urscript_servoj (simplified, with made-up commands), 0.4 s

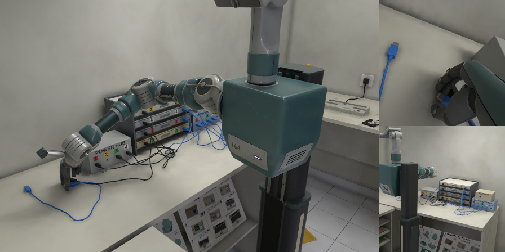R joints 41 79 -64 94 -139 79 -52, 452 -550 17, 18 -2 -98, -13 -99 0, 25, tips 15 27 124, 23 67 125, 6 66 125, -10 40 66, -21 39 60. Torso joints 721. Base. Camera 615 498 639, -52 -76 -38, -82 57 -1
servoj([0.7205, 1.3802, -1.1101, 1.6487, -2.4281, 1.3803, -0.9157])
rq_move(190)
set_thumb([0.015, 0.027, 0.124])
set_index([0.023, 0.067, 0.125])
set_middle([0.006, 0.066, 0.125])
set_ring([-0.010, 0.040, 0.066])
set_little([-0.021, 0.039, 0.060])
set_torso([0.721])
set_base([0.000, 0.000, 0.0000])

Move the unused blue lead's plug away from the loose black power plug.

servoj([0.7053, 1.4003, -1.1147, 1.6786, -2.4241, 1.3858, -0.8829])
set_index([0.023, 0.068, 0.125])
set_middle([0.006, 0.067, 0.125])
set_ring([-0.010, 0.040, 0.067])
set_little([-0.021, 0.040, 0.059])
set_base([0.000, 0.000, -0.0004])
